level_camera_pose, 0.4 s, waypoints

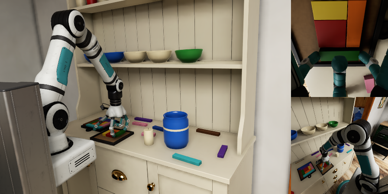R -181 456 1187, -4 100 3, 100 4 2, 108, tips 0 -119 127, 111 -37 130, 27 36 147, 13 -17 93, -43 -14 147. Base. Camera 489, -1 23 97, 100 6 0
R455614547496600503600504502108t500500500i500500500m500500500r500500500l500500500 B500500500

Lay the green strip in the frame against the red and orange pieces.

R454616547496600503600504502093t500500501i500499500m494495498l505503499
